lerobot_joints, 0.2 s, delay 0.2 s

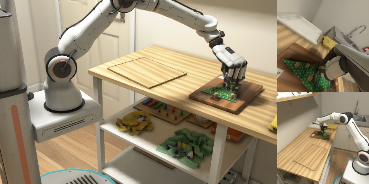R joints 19 40 75 -65 63 71, 714 -361 60, 1 -9 -100, 14 -99 9, 1, tips 21 50 176, 22 82 178, 9 64 89, -15 60 80, -31 59 73. Torso joints 430. Camera -398 -1090 639, 55 71 -44, 79 -61 1
{"j1.pos": 19.0, "j2.pos": 39.8, "j3.pos": 75.0, "j4.pos": -64.6, "j5.pos": 63.5, "j6.pos": 71.2, "grip.pos": 1, "thumb_x.pos": 21.3, "thumb_y.pos": 50.3, "thumb_z.pos": 176.4, "index_x.pos": 22.5, "index_y.pos": 82.0, "index_z.pos": 178.2, "middle_x.pos": 9.4, "middle_y.pos": 63.7, "middle_z.pos": 89.3, "ring_x.pos": -14.5, "ring_y.pos": 60.1, "ring_z.pos": 79.9, "little_x.pos": -31.0, "little_y.pos": 59.1, "little_z.pos": 72.7, "t1.pos": 430.0}

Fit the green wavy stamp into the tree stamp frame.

{"j1.pos": 19.7, "j2.pos": 41.0, "j3.pos": 73.4, "j4.pos": -61.8, "j5.pos": 63.6, "j6.pos": 68.4, "grip.pos": 0, "thumb_x.pos": 22.2, "thumb_y.pos": 58.4, "thumb_z.pos": 174.1, "index_x.pos": 23.4, "index_y.pos": 73.9, "index_z.pos": 175.7, "middle_x.pos": 9.3, "middle_y.pos": 63.1, "middle_z.pos": 89.8, "ring_x.pos": -14.4, "ring_y.pos": 59.8, "ring_z.pos": 79.8, "little_x.pos": -30.2, "little_y.pos": 58.8, "little_z.pos": 73.3, "t1.pos": 430.0}
